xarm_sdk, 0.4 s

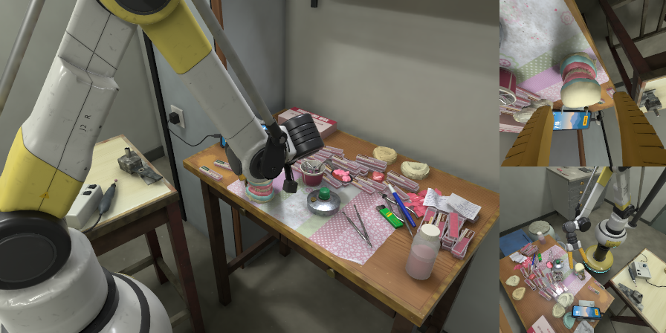R 442 -330 94, 62 31 -72, -45 89 -1, 90. Camera -336 -349 649, 82 5 -57, 3 -100 -5
arm.set_servo_cartesian([442.0, -330.0, 94.2, -179.6, 44.2, -152.8])
arm.set_gripper_position(686)

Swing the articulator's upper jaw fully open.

arm.set_servo_cartesian([451.3, -324.4, 68.4, -179.6, 56.4, -152.5])
arm.set_gripper_position(685)
